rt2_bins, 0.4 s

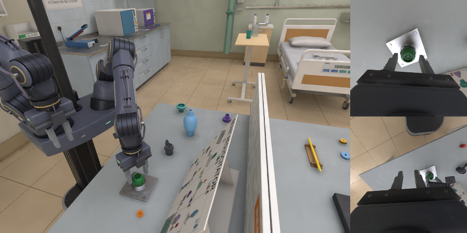R 397 -225 253, -1 0 -100, 0 100 0, 31. L 541 -84 62, 0 0 -100, 20 98 0, 58. Base. Camera 967 -387 625, -53 66 -53, 80 60 -3

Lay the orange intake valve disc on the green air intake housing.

0 180 142 87 128 128 131 184 125 179 157 128 128 137 121 128 128 128
